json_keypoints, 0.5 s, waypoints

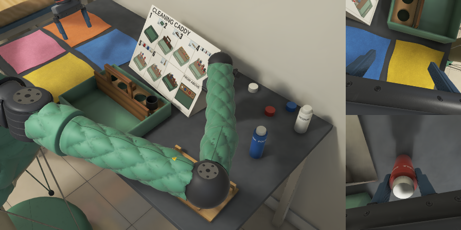R 587 -605 894, 0 0 -100, -24 -97 0, 47. L 584 37 1025, -9 -39 -92, -98 22 0, 110. Base. Camera -372 -985 1929, 59 35 -72, 51 -86 0
{"right": {"points": [587.0, -604.2, 1014.3, 595.1, -571.8, 894.2, 578.9, -637.3, 894.4]}, "left": {"points": [594.8, 83.9, 1134.9, 520.7, 51.2, 1025.0, 647.5, 22.6, 1024.9]}, "base": [0.0, 0.0, 0.000]}

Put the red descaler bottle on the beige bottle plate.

{"right": {"points": [583.9, -603.9, 1031.8, 590.7, -576.2, 911.8, 576.9, -631.9, 911.9]}, "left": {"points": [595.2, 83.9, 1134.7, 521.0, 51.2, 1024.9, 647.8, 22.6, 1024.6]}}
